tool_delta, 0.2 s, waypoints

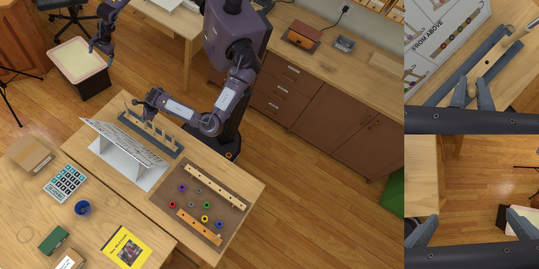R -439 1214 1084, -33 94 -10, -83 -23 51, 110. L -193 1335 792, -36 93 -3, -7 0 100, 15. Base. Camera 2326, 8 88 47, 100 -9 0

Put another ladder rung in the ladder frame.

L499499504500500500485 B500500500
